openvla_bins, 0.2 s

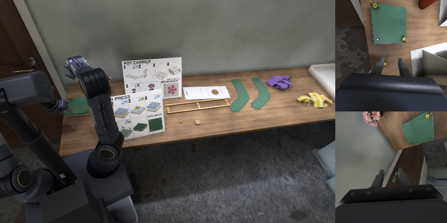R -538 -231 1161, -47 -2 88, -37 91 -18, 40. L -612 3 1238, 16 36 92, 98 -13 -13, 40. Base. Camera 1172, 9 -60 -79

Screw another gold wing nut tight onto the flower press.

128 128 128 128 128 128 93 129 152 138 111 132 178 93 128 128 128
